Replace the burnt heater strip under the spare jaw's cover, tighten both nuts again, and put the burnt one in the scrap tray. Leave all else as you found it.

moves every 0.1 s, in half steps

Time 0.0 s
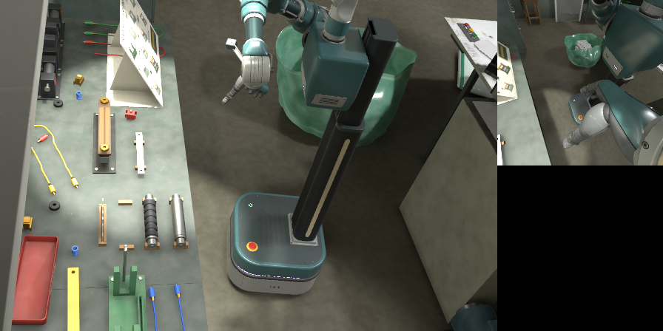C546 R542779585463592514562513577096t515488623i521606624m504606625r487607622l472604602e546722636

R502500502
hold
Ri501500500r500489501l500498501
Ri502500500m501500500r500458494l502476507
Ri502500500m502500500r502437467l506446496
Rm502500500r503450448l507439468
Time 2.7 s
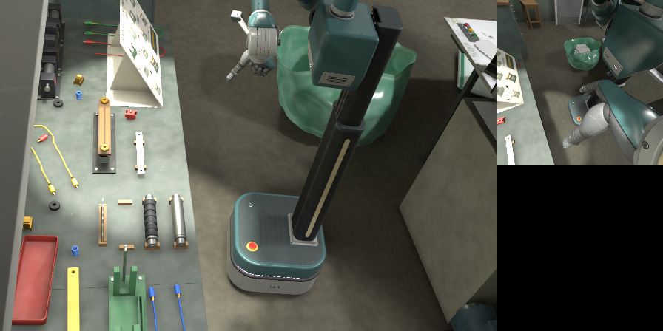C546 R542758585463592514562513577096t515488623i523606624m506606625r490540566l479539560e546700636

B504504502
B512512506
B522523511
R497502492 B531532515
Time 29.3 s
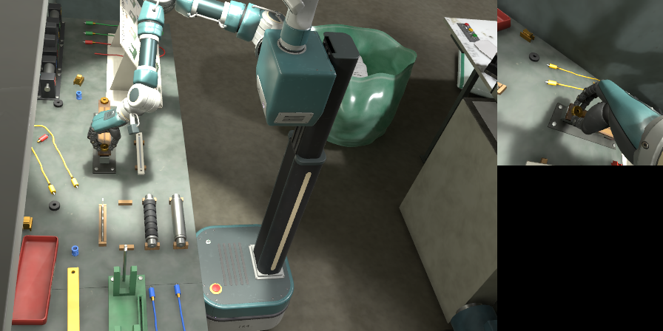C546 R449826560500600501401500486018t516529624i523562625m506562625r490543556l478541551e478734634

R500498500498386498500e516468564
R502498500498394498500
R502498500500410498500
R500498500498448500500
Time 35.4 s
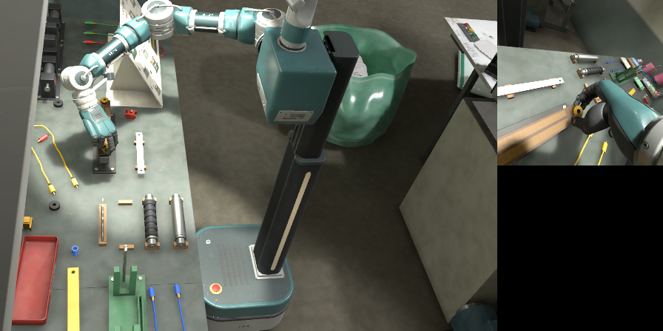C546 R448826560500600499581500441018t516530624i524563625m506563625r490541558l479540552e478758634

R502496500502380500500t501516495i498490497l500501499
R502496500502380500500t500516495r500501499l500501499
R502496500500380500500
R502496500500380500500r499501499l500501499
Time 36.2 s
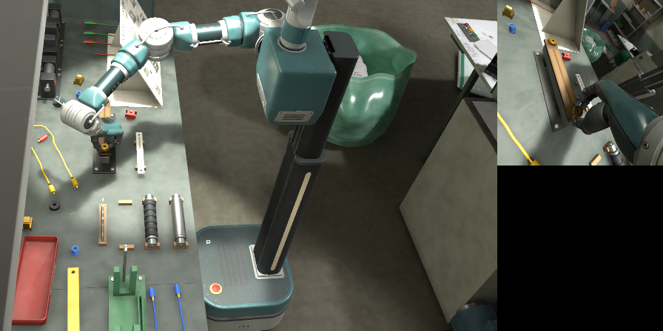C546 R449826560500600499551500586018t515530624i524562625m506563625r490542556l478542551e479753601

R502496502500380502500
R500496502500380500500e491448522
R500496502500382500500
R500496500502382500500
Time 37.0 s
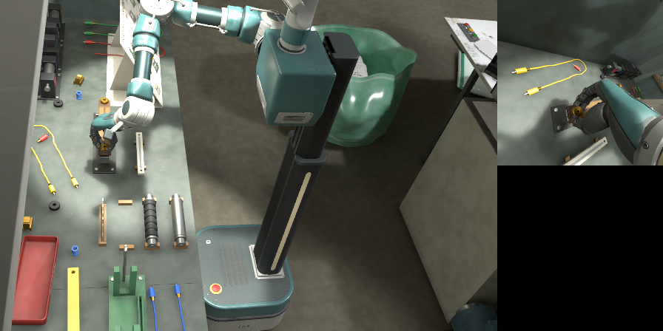C546 R449826560501600500409500542018t515529624i524562625m506562625r490542556l478542551e476739620

R502496502498382500500
R502496500500382500500
R502498500500382500500
R502498500498384500500e517470570
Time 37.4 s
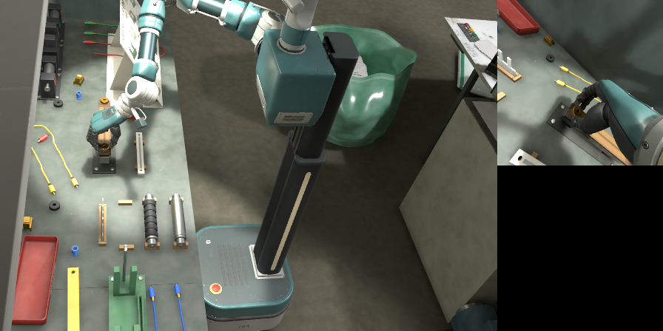C546 R449826560500600501408500461018t515530624i524562625m506562625r490542556l478542551e478735638

R502500500498390498500
R502500500500402498500
R500498500500436498500
R500498500498474500500
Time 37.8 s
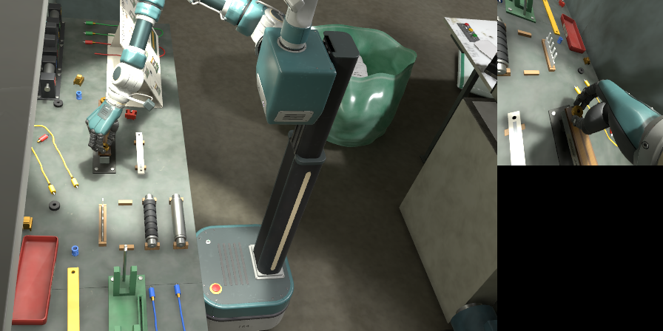C546 R449825560500600501443500418018t515530624i524563625m506563625r490542556l478542551e480724641

R500498500
hold
hold
R500496500t500509497i499495498m500495498
Rt500501500i500499500m500499500
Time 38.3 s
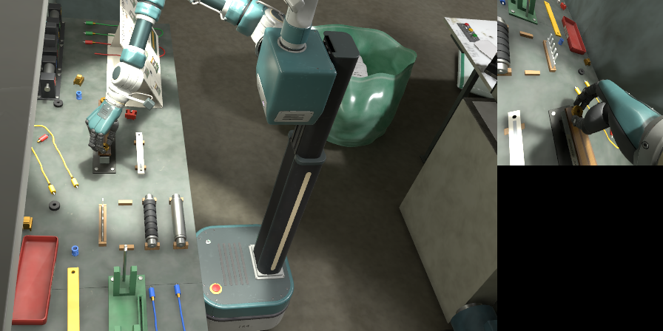C546 R449825560500600500444500417018t515530624i524563625m506563625r490542556l478542551e481724641

Rt500499500i500501500m500501500
R502496498500504500500t500498500i500501500m500501500e498508502
R504496497500524500500t500498500i500502500m500502500e498542527
R504498497500548500500t500498500i500502500m500503500e499572543
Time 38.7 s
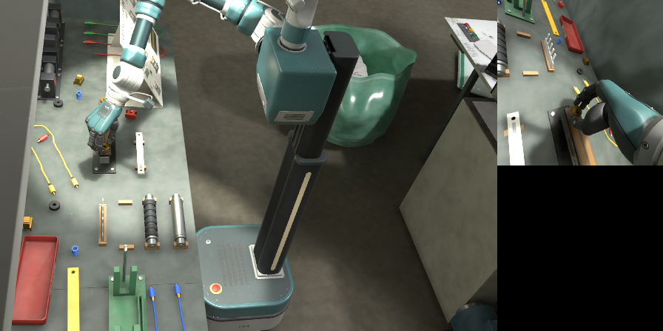C546 R449825560500600500442500418022t515528624i524565626m506565625r490542556l478542551e481727643

R502498500500580500500t500495500i500506500m500506500r500498502l500499501
R500498498500604500500t500496500i499505500r500498506l501498505
R501496494500616502500l500499504
R503498493500620502500l501499503
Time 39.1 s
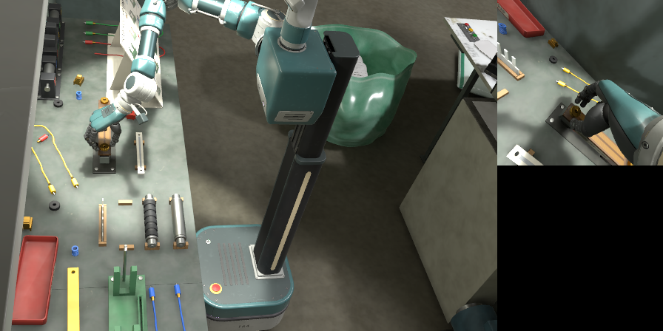C546 R448824560501600499403500474032t515523624i524571626m506571625r490540561l478540555e479740642

R504500497502620502500r500500502l500500502
R504502499502620502500r500500502e486524399
R504500497502618502500l500500502
R502498498502618502500r500500502e500530409
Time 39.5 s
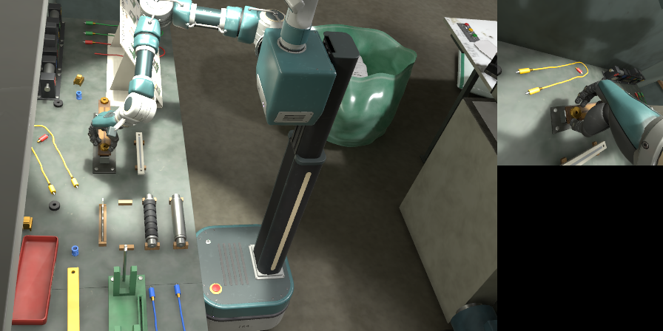C546 R448825560500600499416500554033t515523624i523571626m506571626r490540563l478540557e476746623

R504500497500620500500r500500502l501500502
R504502497500620500500r500500502e508534426
R504502499502618500500e511512429
R502500500502618500500l500500501e511494431
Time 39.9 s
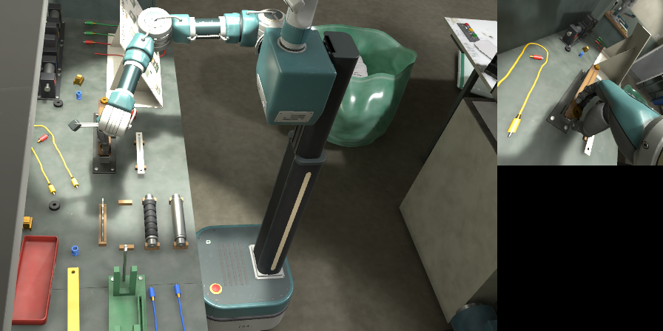C546 R449825560500600500484500599033t515523624i523571626m506571626r490540566l479540559e477752609

R502498498500618502500
R502498498500618502500
R504500499500618500500
R502502500500618500500
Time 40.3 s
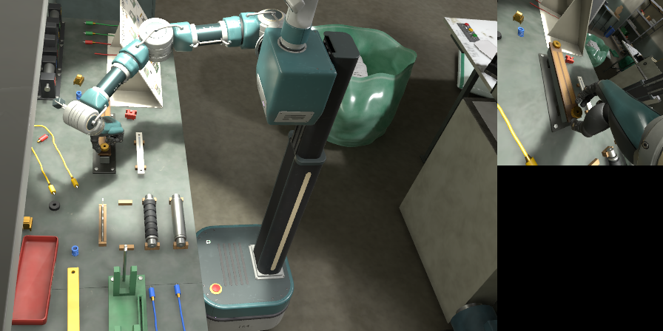C546 R449825560500600500563500578033t515523624i523571626m506571626r490540566l478540559e479755601

R502502502500618502500
R502502502500610502500
R502500502500572500500
hold
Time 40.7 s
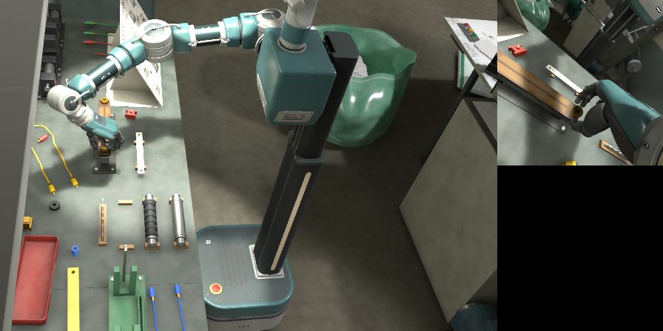C546 R448825560500600500598500518033t515523624i523571626m506571626r490540566l478540559e479760608

R504500497
R504500497500500502500
hold
hold
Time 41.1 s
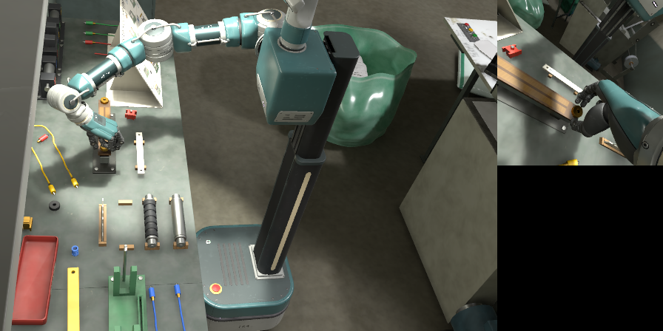C546 R449826560500600500599500516033t515523624i523571626m506571626r490540566l478540559e479760608

hold
hold
Rt500502500i500496500m500497500
Rt500504500i500494500m500495500
R504498501i500494500m500495500
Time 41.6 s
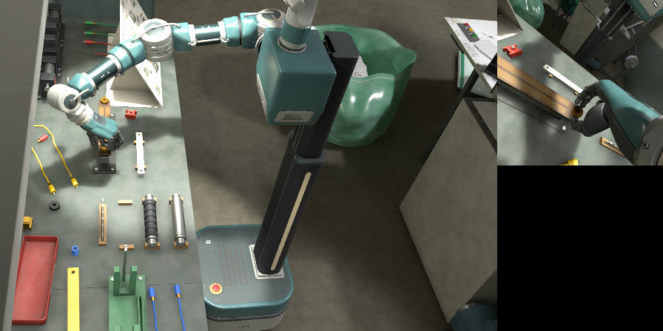C546 R448825560500600500599500516028t515525624i523568626m506568626r490540566l478540559e479760608

Rt500504501i500494500m500494500
Ri500494500m500494500
R502500498t500504500i500494500m500499500
Rt500504499i500497499m500497499
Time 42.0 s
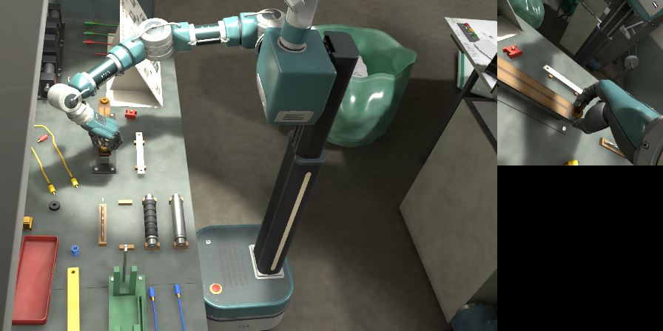C546 R449825560500600500599500516021t515528625i524562626m506564626r490540566l478540559e478760609

Rt500511497i499495498m500494497r500500498l501500499
Rt501516495i498491497m499490496r500500497l501500497
Rt501518494i498490496m499489495
R504498499500496500500r500500497l501500497
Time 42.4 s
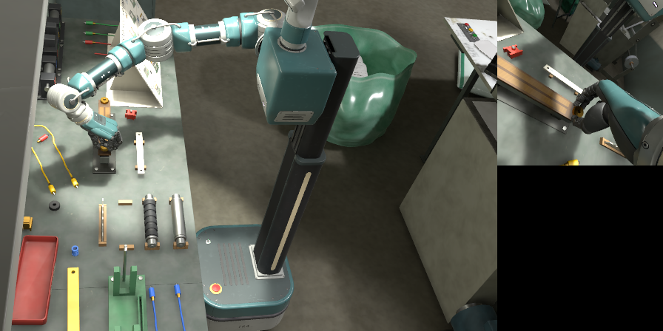C546 R448826560500600500599500516017t516530624i524562626m506564626r490540563l479540557e479760608

R504498497500476500500r500500497
R502498498500452500500t501514496i499492498m500491497l500500498
R502498498500420500500t500511497i499494499m500492498r500501497l500500498
R502498498500396500500t499513496i499493498m500492497l500500498
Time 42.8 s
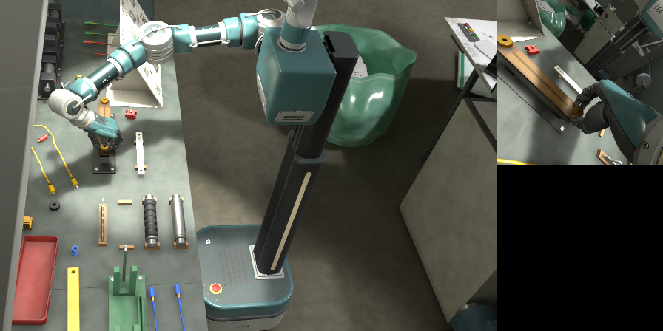C546 R448826560500600499589500545017t517530624i524561626m506564626r490540560l479540554e479758604

R502498498500384500500t499515495i498492497m500490496r500501497l500501498
R502498498502382500500t499517495i498491497l500501498
R502498498502380500500r500501498
R502498498502380500500l500501499e491454522
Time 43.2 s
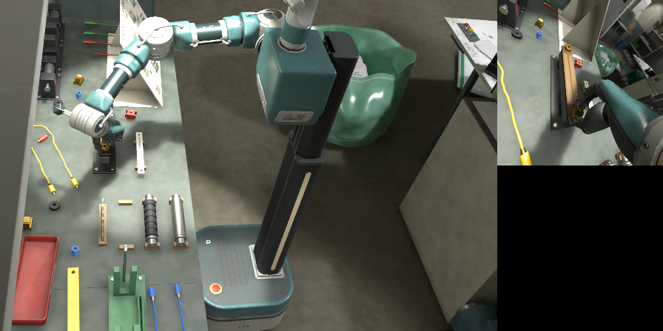C546 R448826560500600500528500596017t516530624i524561625m506564626r490541557l478541552e479753602

R502498500500380500500r500501499l500501499
R504498499500382500500
R504498499500382498500
R504500499502382498500
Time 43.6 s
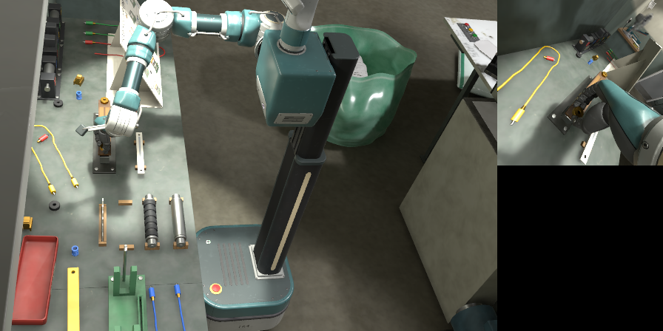C546 R448826559500600500447500585017t516530624i524560625m506563625r490542556l478542551e477742611

R504500501502382498500e495478580
R502498502500384500500
R502500502498384500500
R502500502500382500500
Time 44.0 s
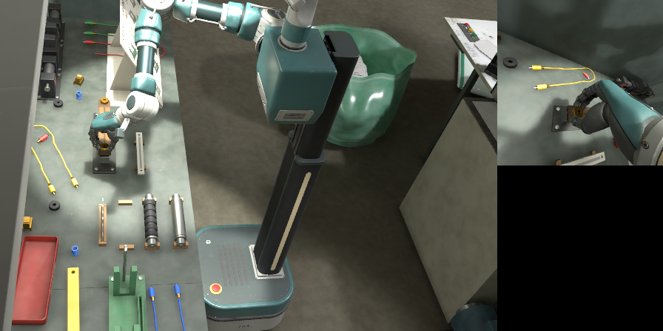C546 R449825559500600500404500528017t516529625i524560625m506563625r490542556l478542551e476737627

R502500502500382498500
R502502502500384498500
R501500504500390498500
R503502504500396498500e513444508
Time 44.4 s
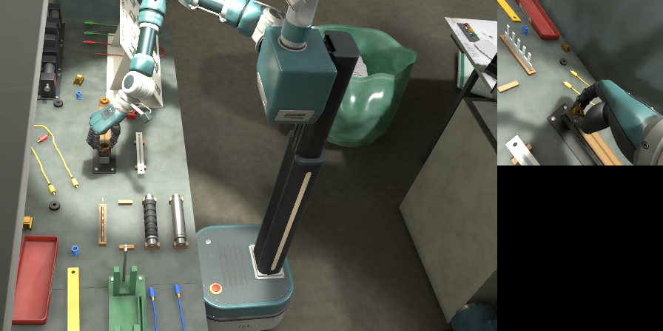C546 R449825559500600501419501441017t516530624i524561625m506563625r490542556l478542551e479731642

R500498502498426500500
R498494502498464500500e506466485
hold
hold
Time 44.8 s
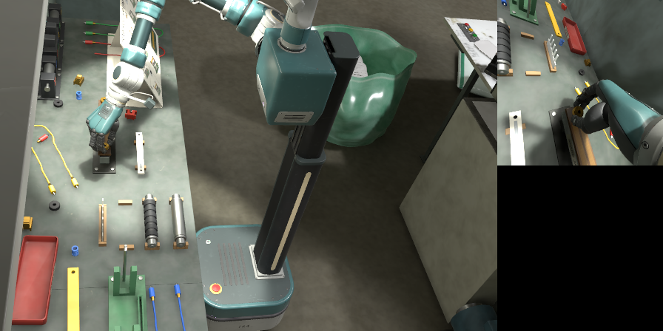C546 R449825559499600500445500417017t516530624i524561625m506564626r490542556l478542551e481723640

hold
R498484500e501498506
R499472496500504500500e504494512
R503468483500512500500e500510512
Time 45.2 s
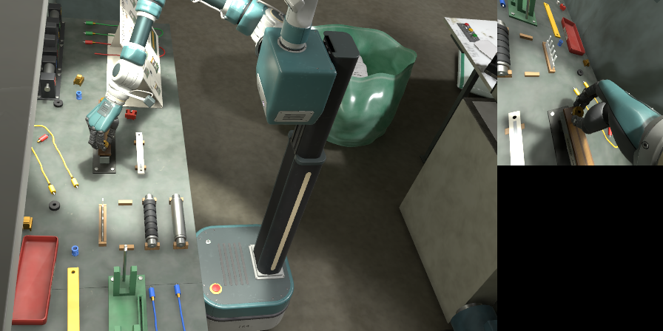C546 R449822560499600500444500417017t515530624i524561625m506564626r490542556l478542551e481723642

R507476467500522500500t500511496i499495498m500492496r500501499e494528503
R510484450500530500500e488538486
R511492442500536500500m500492497e484534464
R514496437500538500500t500513497m500493498e484528448
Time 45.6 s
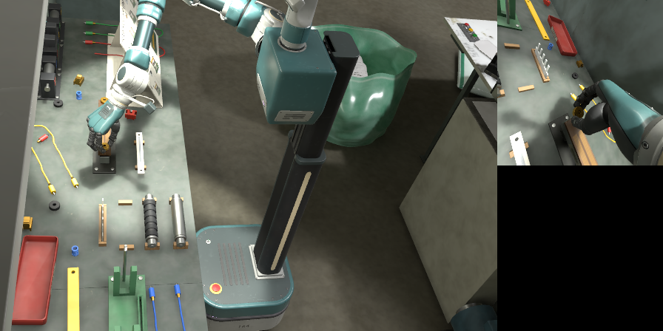C546 R451819551500600500429500429018t515529624i524560625m507563625r490543556l478542551e479729640

R513498439500540502500e486522435
R515508439500540502500
R513522441500538502500
R513550453500528500500
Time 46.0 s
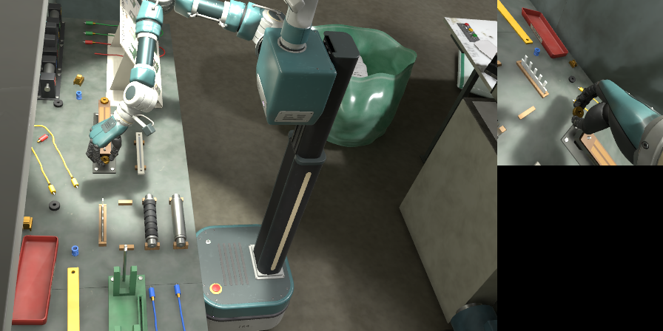C546 R453820541500600500414500448018t514529624i524560625m507564626r490543556l478542551e477734626

R507572468500520500500e494570452
R504586485
R503584495t502513496m499492497e501580492
R502570500
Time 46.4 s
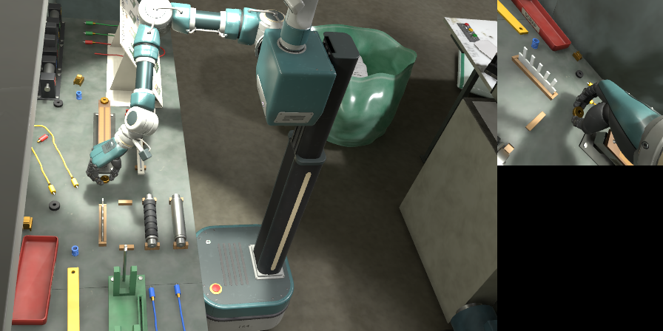C546 R454836535500600500409501459018t514529624i524560625m507564626r490543556l478542551e476748619

R504556501
R504538499
R504526499t501512497
R502512498
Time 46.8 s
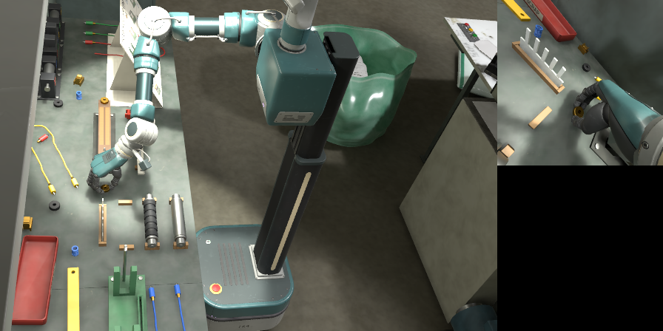C546 R454845535500600500409500459017t515530624i524561625m506564626r490543556l478542551e477755618

hold
Rt501514496i499494499m500492497
Rt502516495i499494498m500491496
Rt502518494i499493498m500490496
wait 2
Rt500509498i499497499m500495498
Rt500499500i499500500m500499500
Ri500501500m500501500
Rt500499500i500502500m500502500
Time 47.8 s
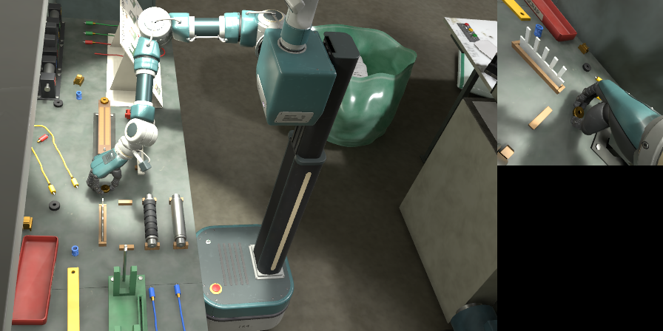C546 R454846535500600500409500459020t515528624i523561625m506564625r490543556l478542551e477755618

Rt500499500i500502500m500503500
R502500500t500498500i500503500m500503500
Rt500491500i500512500m500508500r500499504l500499503
Rt500489500i500514500m500506500
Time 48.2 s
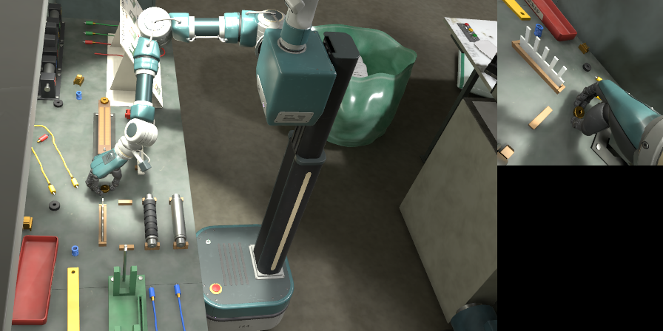C546 R454846535500600500409500459027t515526624i524565625m506569625r490542556l478541552e477755618

Rt500490500i500513500r500498507l501498506
Rt500496500i500508500l501499503
R504486497t500502500m500501500r500500503l500500503
R504464497r500500502l500500502
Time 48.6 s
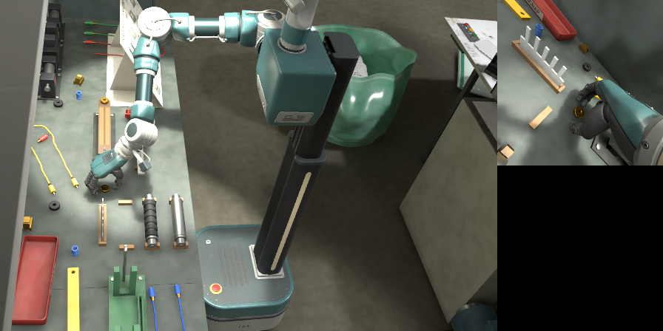C546 R454846535500600500409500459043t515517624i524578625m506573625r490541563l478540556e477755618

R502434498i500497500r500500502
R502410500i500495500
R499398508500514502500r500500502l501500501
R498400523500540500500i500497500
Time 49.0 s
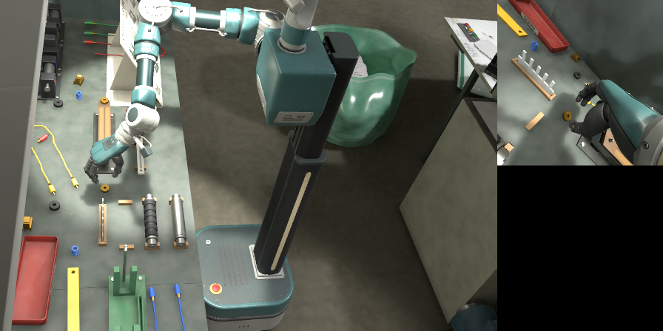C546 R454829536499600500408499462039t515520624i524575625m506573625r490541565l478540559e476744621

R494424539500566500500
R492456554500584500500
R491484560502596500500
R490496562502600500500
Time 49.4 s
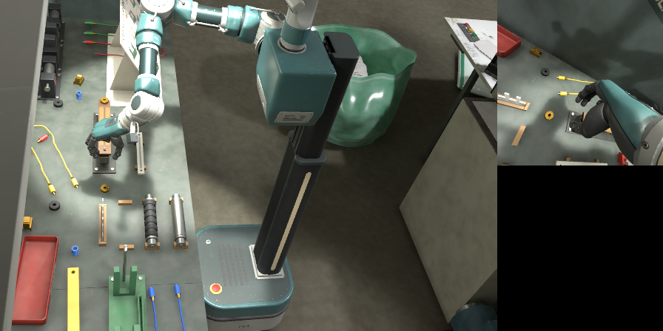C546 R452818546500600499401500514039t515520624i524573625m506573625r490541566l479540559e476740620

R490500562502600502500
R490502564502600502500
R490500564500600502500
R492500564500600500500e499520494
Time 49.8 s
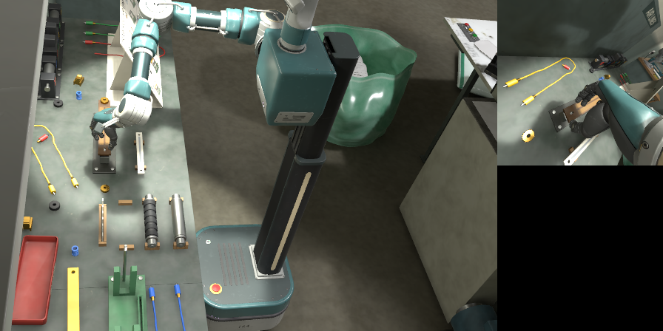C546 R449818559500600500433500574039t515520624i524573625m506573625r490541566l479540559e476745618

R492502564502600500500e501504494
R492500564502600500500e499488494
R492500564502600502500e498486502
R492502564500598502500
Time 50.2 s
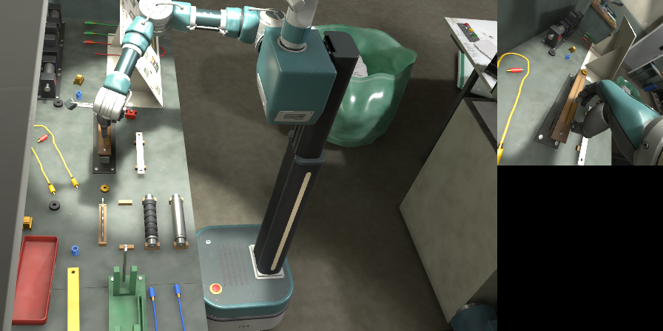C546 R447818572500600500497500600039t515520624i524573625m506573625r490541566l479540559e476744618

R490498564500598500500
R492498564500598500500
R492500562500598500500
R492498562500598502500e500480536
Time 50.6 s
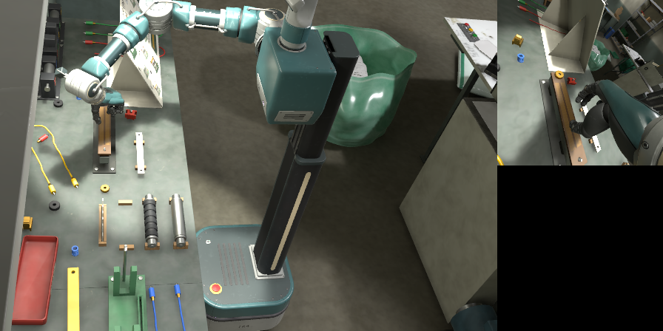C546 R445818585500600500562500579039t515520624i524573625m506573625r490541566l479540559e476748626

R494500564502598500500
R492496562502600502500
R494500562500598500500
R492498564500598502500
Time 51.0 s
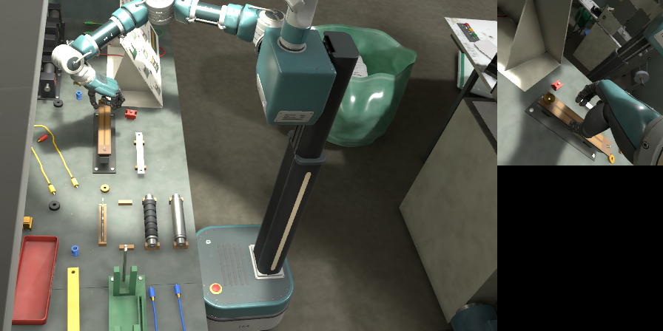C546 R443818598500600500598500520039t515520624i524573625m506573625r490541566l479540559e478746638

R496498561500594502500
R495500556500590502500
R497498545500576500500
R497500535500560500500
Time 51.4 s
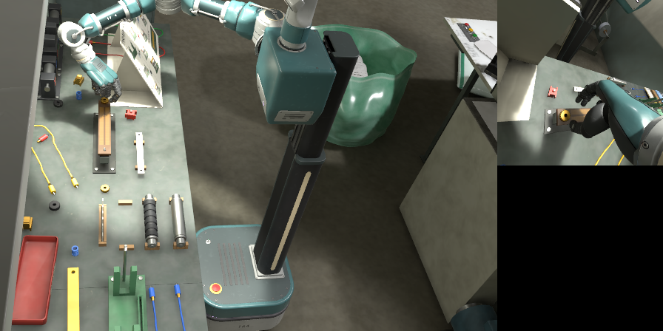C546 R441818610500600500591500459039t515520624i524573625m506573625r490541566l479540559e483747655

R499498520500538500500
R502498510
hold
hold
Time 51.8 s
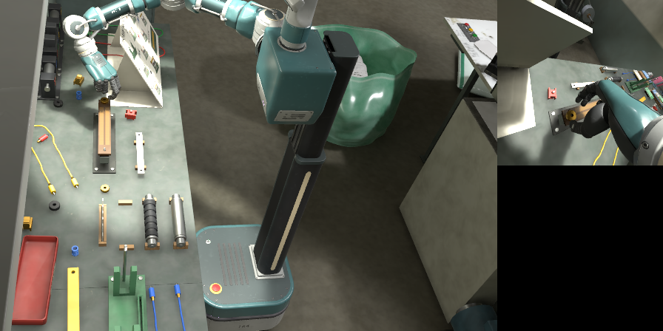C546 R440818613500600500583500444039t515520624i524573625m506573625r490541566l479540559e485747660

R502500498500500502500
hold
hold
hold
R500516498t500502500m500499500
